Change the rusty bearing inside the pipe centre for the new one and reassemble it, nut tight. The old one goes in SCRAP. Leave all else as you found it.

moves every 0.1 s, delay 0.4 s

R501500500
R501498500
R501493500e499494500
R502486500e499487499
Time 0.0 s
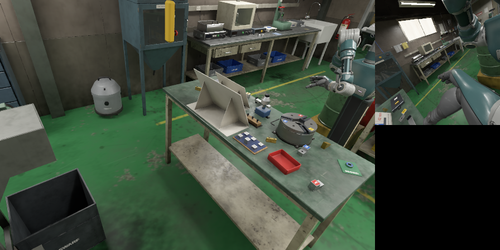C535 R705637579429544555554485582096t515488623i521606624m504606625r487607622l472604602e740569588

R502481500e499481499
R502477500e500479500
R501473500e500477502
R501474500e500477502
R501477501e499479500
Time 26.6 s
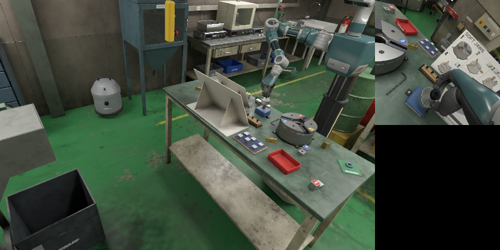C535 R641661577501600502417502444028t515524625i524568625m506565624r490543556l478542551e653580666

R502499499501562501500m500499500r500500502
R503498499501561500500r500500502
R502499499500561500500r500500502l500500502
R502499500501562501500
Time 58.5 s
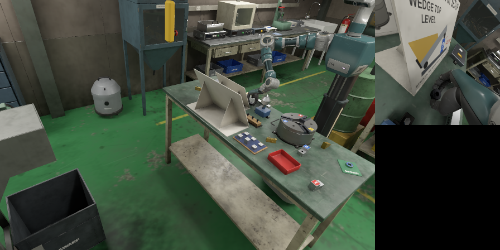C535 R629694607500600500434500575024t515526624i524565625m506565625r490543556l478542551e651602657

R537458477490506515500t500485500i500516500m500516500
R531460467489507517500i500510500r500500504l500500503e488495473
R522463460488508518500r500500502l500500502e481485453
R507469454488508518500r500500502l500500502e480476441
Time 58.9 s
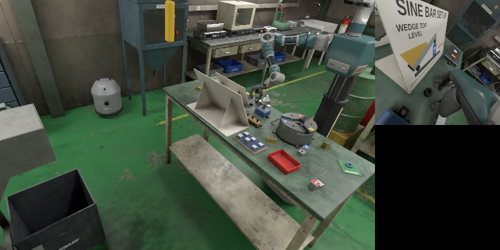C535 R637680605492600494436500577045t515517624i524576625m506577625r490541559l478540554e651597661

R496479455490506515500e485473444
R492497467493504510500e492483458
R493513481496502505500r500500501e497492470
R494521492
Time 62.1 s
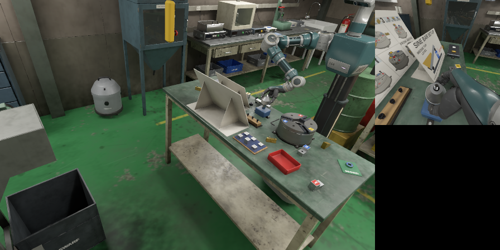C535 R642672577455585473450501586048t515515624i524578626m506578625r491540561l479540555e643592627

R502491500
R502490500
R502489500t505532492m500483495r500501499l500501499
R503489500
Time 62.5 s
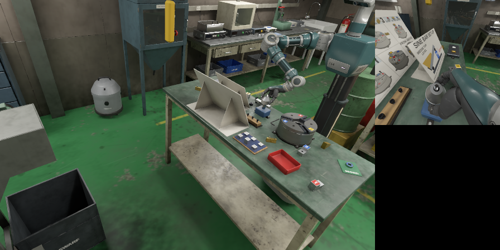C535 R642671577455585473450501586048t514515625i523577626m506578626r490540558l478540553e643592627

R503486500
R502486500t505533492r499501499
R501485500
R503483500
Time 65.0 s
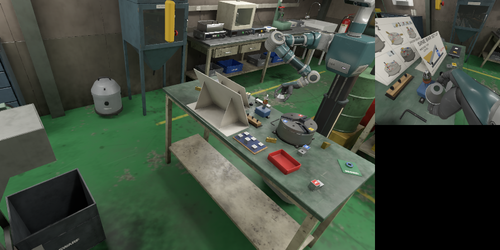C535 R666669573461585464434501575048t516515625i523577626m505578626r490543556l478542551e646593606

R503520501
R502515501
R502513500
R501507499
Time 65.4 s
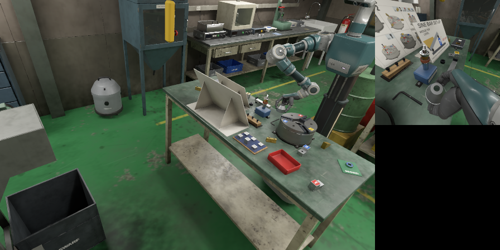C535 R671687573461585463431500573048t515515625i523577626m505578626r490543556l478542551e650607603

hold
hold
R501501499t502525495i499487498m500488497
R501501499500499499500t500509499i500496499m500496499
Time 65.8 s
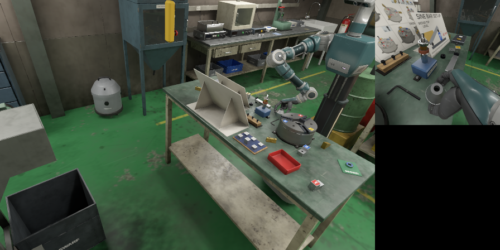C535 R671694573461585463431500573048t515515625i523577626m505577625r490543556l478542551e651611603

R501500499t500499500i500501500m500501500
R501497500
R501487500t501499500i500502500m500502501
R500474500t501499500i500503500m500502500
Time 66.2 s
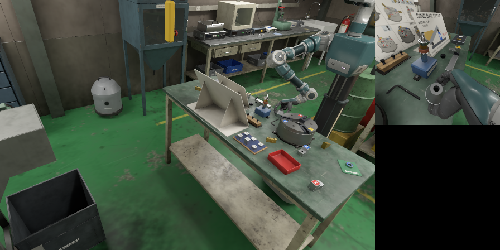C535 R671694573461585464431500573048t515515625i523577626m506578625r490543556l478542551e651611603

R499461500t500495500i500506500m500506500r500499501l500499501
R497453499501500499500t500493500i500508500m500508500r500497503l500500503
R490446500504499497500t500495500i500505500m501505500r500498506l500499504
R482444501508496494500t500498500l501498506
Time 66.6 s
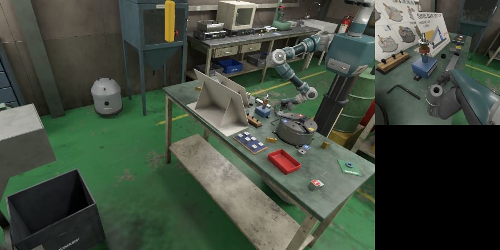C535 R671690573462585463431501572053t515512625i523579626m505580625r490543556l478542551e649607604

R471448502512494489500
R461456503515492486500t500501500r500500502l500500502
R453471503518491483500r500500502l500500502
R452486503519491483500r500500502
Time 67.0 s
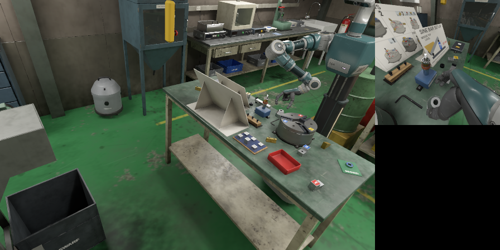C535 R667667574467589468429499571066t515506625i524587626m506587625r490540561l478540556e645588611

R460497502516492486500r500500502
R473501501511494490500r500500502
R488501501506497495500
R497500501l501500500
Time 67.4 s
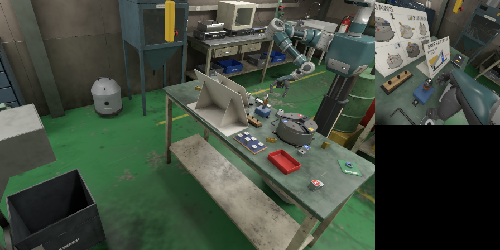C535 R651654576488598486422500563065t515506625i524587626m506587625r490540564l478540559e645567629

hold
hold
R502508500t500501500i500498500m500497500
R502517500t500507500i500493500m500492500
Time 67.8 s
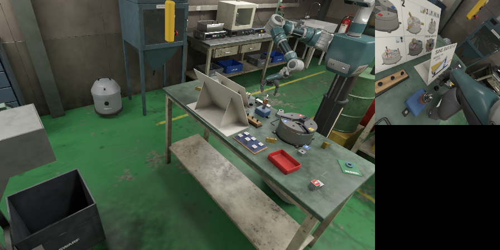C535 R641654576501600500418501557065t515507625i524587626m506587625r490540566l478539559e645566631

R502521500t500502500i500498500m500497500
R502521499t500508500i500497500m500497500r500500499l500500499
R502520499t500501500m500498500r501500500l500499500
R502517500t500503500i500496500m500495500e498517498
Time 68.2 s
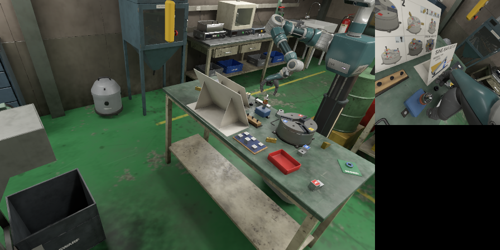C535 R642657577501600500418501557063t515507625i524585626m506585625r490540566l479539559e645568630

R502509500t500504500i500495500r500500501l500500501e498514505
R501503500m500497500e499511506
Rt500508499i500496499m500496499r499500499l500501500e500507503
Rt501519496i499490498m500490498r500500497l501500497
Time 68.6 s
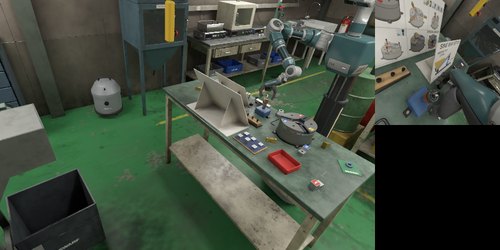C535 R642666576501600500418501557053t515513625i523581626m506580625r490540566l479539559e644574628

Rt500499500i501500500m500501500r500501500l501500500
Ri501503501m500504501r500500501l500500501
Rt499491501
Rt500496500
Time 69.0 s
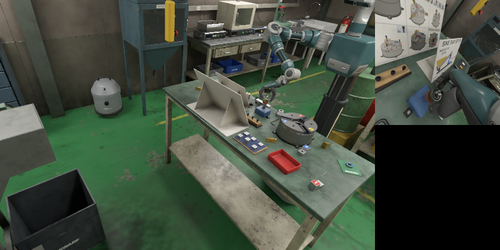C535 R641667576501600500418501557040t515520624i523575625m506574625r490540566l479539560e643577629

Rt500499500
R502499500
R502498500
hold
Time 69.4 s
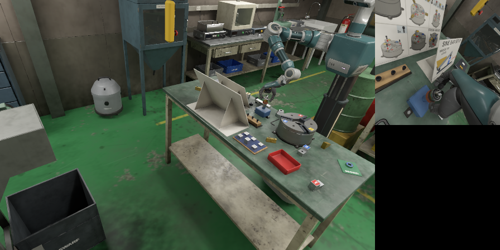C535 R641667577501600500418501557044t515517624i524576626m506576625r490540566l479539560e643577629

R501499500
hold
hold
Rt500503500i500496500m500497500
Rt500506500i500494500m500495500
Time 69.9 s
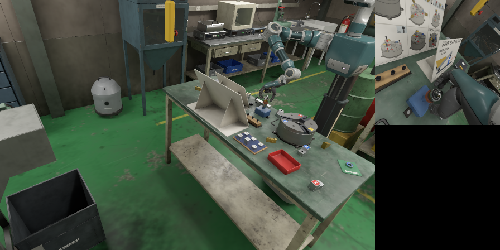C535 R642667577501600500418501557044t515517624i524576626m506576625r490540566l478539560e643577630

Ri500494500
Rt500505500i500494500m500495500
Rt500504500i500494500m500495500
Rt500504500i500494500m500495500
Rt500499500i500494500m500495500
Rt500499500i499499499m500495500
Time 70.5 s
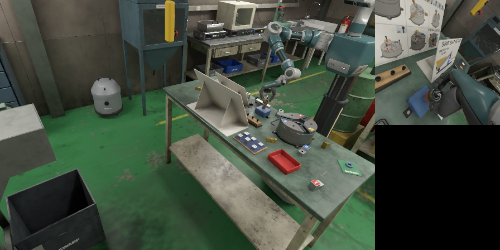C535 R641667577501600500418501557034t515522624i524570626m506571625r490540566l478539560e643577630

Rt501509498i499495498m500498499l500500499
Rt502524493i498489496m499493496r500501498l500500498
Rt502528491i498486496m499490495r500500497l501500497
Rt502525492r500500497
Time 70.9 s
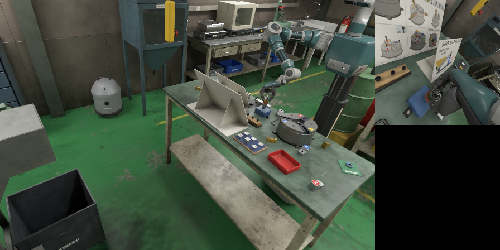C535 R641667577501600500418501557028t515523625i525565626m506566626r490540566l478539560e643577630

Rr500500497l501501497
Rr500500497
Rr500500497l500500498
Rr500500497l500500498
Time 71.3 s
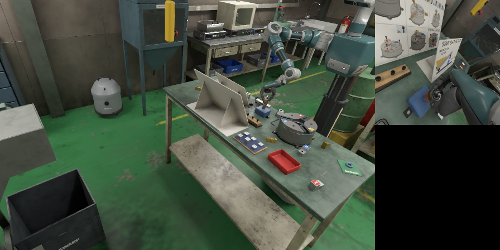C535 R642667577501600500418501557024t515526624i524564626m506565625r490540564l479539557e643577629

hold
Rr500501497l500501498
hold
hold
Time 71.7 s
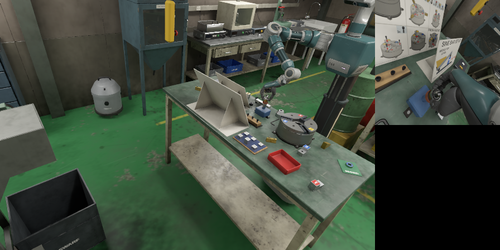C535 R642667577501600500418501557024t515526624i524564626m505565624r490540560l479540554e643577629

R501499500r500501499l500501499
hold
hold
R501498500t501524492r499501499
R501496500
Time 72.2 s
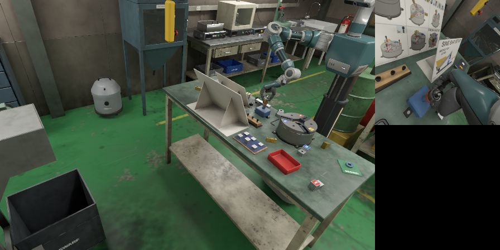C535 R641667577501600500418501557024t515526624i524564626m505565624r490542556l478542551e643577630

R501495500t502526491i497485495m500490496
R501494500t502529489i497483494m500488495r500501500
R501492500t503533487i497482493m500487494
R501491500t503534487i497481493m500486494
R501490500
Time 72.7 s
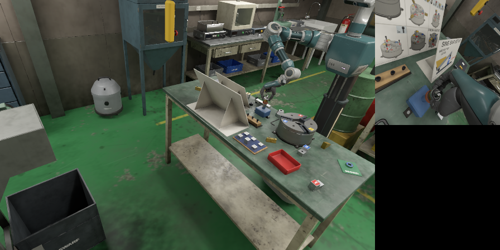C535 R641667577501600500418501557023t515526624i524564626m505565624r490542556l478542551e644577630

R501490500
R501486500
R501485500
R501484500
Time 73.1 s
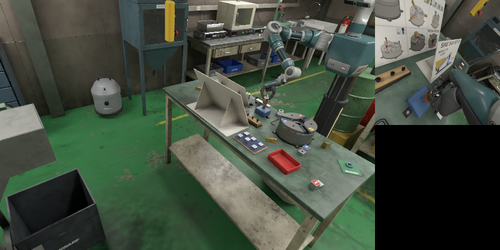C535 R641665577501600500418501557023t514526624i525563626m506564624r490543556l478542551e644575630

R502486500t506534486
R501490499
R501492498t506527491i496486495m500489496l500500499
R501494499t506524492i496487495m500491496
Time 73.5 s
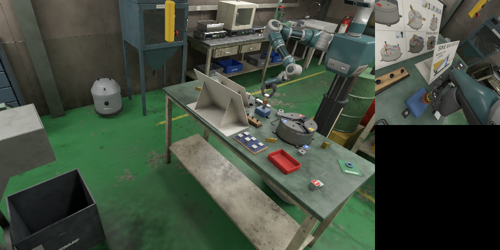C535 R641659577500600500418501557022t512527624i525563625m506565624r490543556l478542551e644572632

hold
R502499500
hold
hold
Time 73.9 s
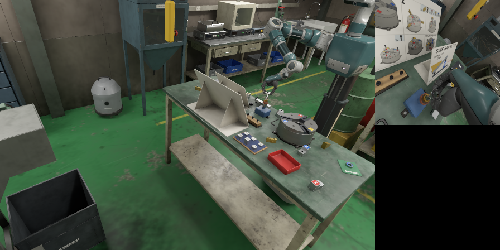C535 R641656577501600500418501557023t514526624i524564626m506565625r490543556l478542551e644570633

hold
R502500499
hold
hold
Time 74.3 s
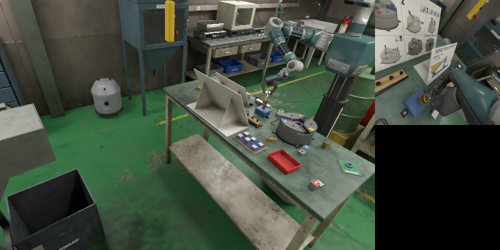C535 R642656577501600500418501557023t515527624i524565626m506565624r490543556l478542550e644570633

R501499499
Rt502523493i498484495m500491497
hold
R507499499500499500500t502520494i498486496m500493498
R516497497500498500500t502518495i497488496m500494498
R527500495500496500500t503516496i497489497
R537508494500495500500t503515496i498490497m501495498
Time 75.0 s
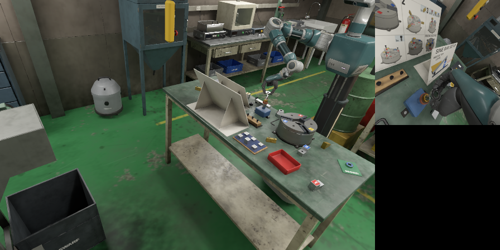C535 R641656577501600500418501557023t514526624i525564626m506565624r490543556l478542550e644570633

R542519494500494500500t503514496
R542530493500494500500t502513497m500496499e497522469
R537535494500495500500i498491497m500496499e499526467
R531535495500496500500
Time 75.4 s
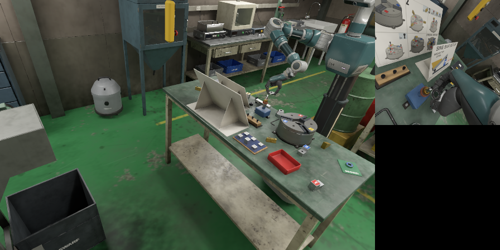C535 R652657576501600500415501553024t515526624i524564626m506565625r490543556l478542550e644572628

R524529497500497500500t502513497
R516521498500498500500
R510513499
hold
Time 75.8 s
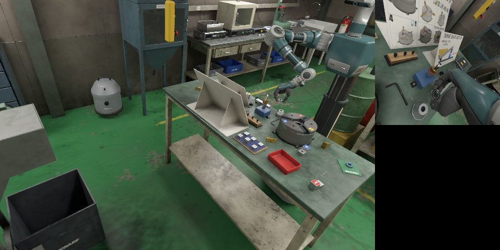C535 R667671573500600500411501547024t515525624i524564626m506565625r490543556l478542550e644582615

hold
hold
hold
hold
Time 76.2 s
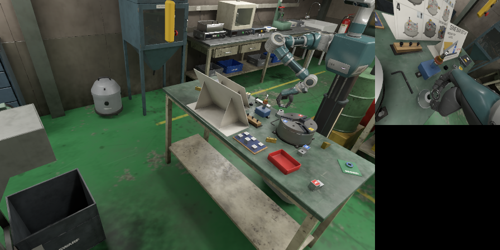C535 R671677573501600500411501545024t515525624i524564626m506565625r490543556l478542550e645588610

R501508499
R500515499
R500517499
R501514499
R502508499
hold
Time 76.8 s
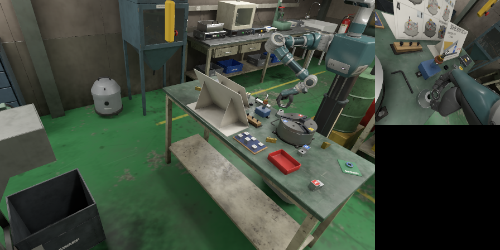C535 R671680573501600500411501545024t515525624i524564626m506565625r490543556l478542550e645590610

hold
Rt501509498i499494498m500497499
Rt500503500i500498500m500499500
Rt500499500i500501500m500501500
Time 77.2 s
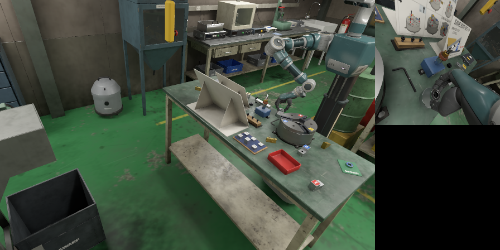C535 R671684573501600500411501545024t515525624i524564626m506565625r490543556l478542550e645593609

R501498500t500499500
R501488500t500499500i500502500m500502500
R499475500t500498500i500502500m500503500
R491462501500501500500t500495500i500507500m500506500r500499501l500499501
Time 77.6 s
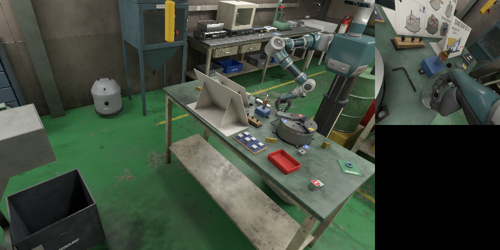C535 R671684573501600500411501545027t514524625i525565626m506566625r490543556l478542550e645593609

R481454502500503500500t501497500i499507500m500506500r500500503l501497503
R470452504500504500500r500498506l500499504
R463455505500505500500r500499503l501498504
R457462506501506500500r500497504l501499505
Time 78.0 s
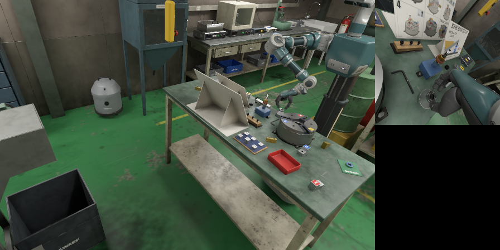C535 R668672573501600500411501546036t514520625i524571626m506571625r490543557l478541551e644586612

R455472506501507501500r500498504
R463491505500506501500l500501503
R474509504500504500500r500500502l500500502
R488519502
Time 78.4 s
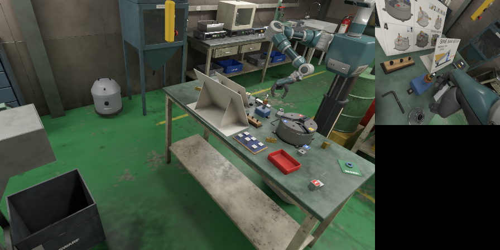C535 R654656575501600500414501552039t515520624i524574626m506574625r490541561l478539556e644571627

R497521501r500501501
R502522500500500501500
R502522500
R502521499e498510493
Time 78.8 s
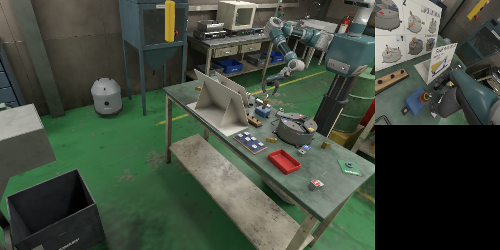C535 R641657577501600500418501557039t515520624i524574626m506574625r490539565l478539559e644571632

R502518499
R502510499
R502504500
R501500500
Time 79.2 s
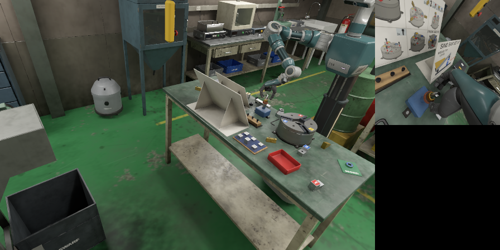C535 R641667577501600500418501557039t515520624i524574626m506574625r490540566l478539559e643577630

hold
hold
hold
Rt500505500i500493500m500495500
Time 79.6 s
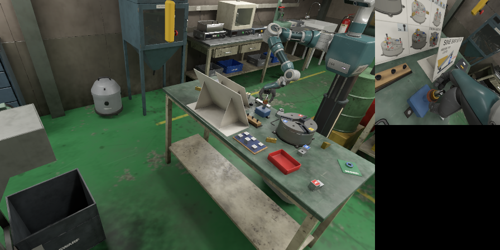C535 R641669577501600500418501557039t515520624i524574626m506574625r490540566l478539559e643578629

hold
Rt500505500i500493499m500495500
Rt500504500i500493499m500495500
Rt500504500i500494500m500495500
Rt500505500m500495500
Rt500505500i500495500m500495500
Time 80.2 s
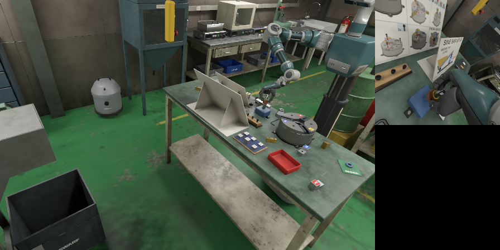C535 R641669577501600500418501557028t515525624i524567626m506569625r490540566l478539559e643578629

Rt500505500i500494500m500495500
Rt500499500i500499500m500495500
Rt500504499i499497499m500499500
Rt501511497i499495498m500498498r500500499l501501499
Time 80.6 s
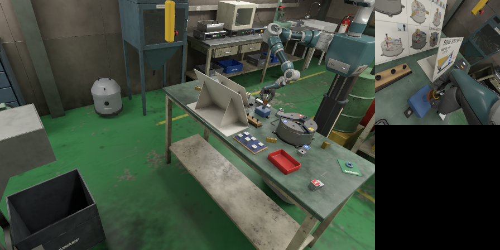C535 R641669577501600500418501557017t515529625i524561626m506562625r490540566l478539559e643578629

Rt501514496i499493498m500497498r500500497l501501497
R502499500t501512497
R501497500m500496498r500500497l501500497
R501493500i498492497r500500497
